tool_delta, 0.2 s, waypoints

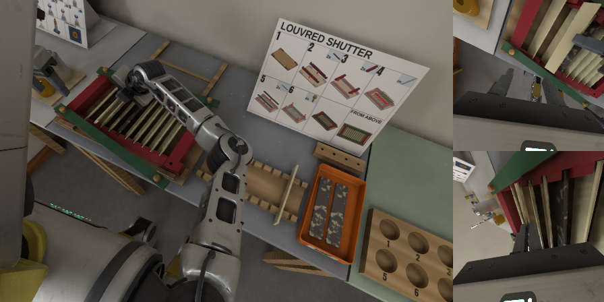R -305 539 463, -66 71 25, 64 70 -31, 5. L -433 444 396, 0 100 0, 98 0 -18, 60. Base. Camera 1486, 5 89 46, 100 -6 0

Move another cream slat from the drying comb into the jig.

R500500507500501500495 L500500500
